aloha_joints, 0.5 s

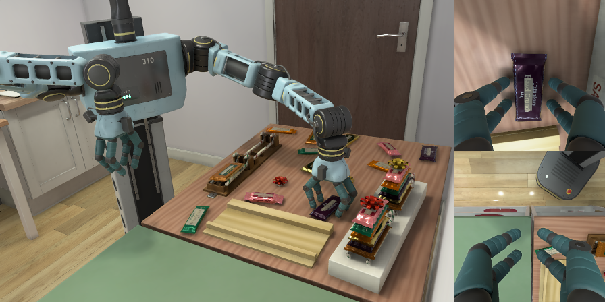R joints 120 45 -111 118 -71 82 127, 403 -143 171, 0 0 -100, -51 86 0, 22, tips 18 -19 131, 19 19 131, -19 19 131, -19 -20 131. L joints 72 26 -69 41 -111 86 31, 623 295 15, 0 0 -100, 95 32 0, 53, tips 18 34 131, 19 -35 131, -19 -34 131, -19 34 131. Torso joints 643. Base. Camera 1232 -274 544, -82 40 -41, 47 88 -8
[1.265, 0.460, -1.198, 0.721, -1.929, 1.509, 0.549, 0.47, 0.018, 0.034, 0.131, 0.019, -0.035, 0.131, -0.019, -0.034, 0.131, -0.019, 0.034, 0.131, 2.090, 0.790, -1.932, 2.060, -1.246, 1.425, 2.222, 0.20, 0.018, -0.019, 0.131, 0.019, 0.019, 0.131, -0.019, 0.019, 0.131, -0.019, -0.020, 0.131, 0.643, 0.000, 0.000, 0.000]

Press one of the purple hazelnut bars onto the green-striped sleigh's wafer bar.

[1.264, 0.452, -1.200, 0.705, -1.930, 1.503, 0.541, 0.25, 0.018, 0.025, 0.131, 0.019, -0.029, 0.131, -0.019, -0.027, 0.131, -0.019, 0.025, 0.131, 2.089, 0.789, -1.932, 2.058, -1.247, 1.423, 2.220, 0.20, 0.018, -0.019, 0.131, 0.019, 0.019, 0.131, -0.019, 0.019, 0.131, -0.019, -0.020, 0.131, 0.643, 0.000, 0.000, 0.000]
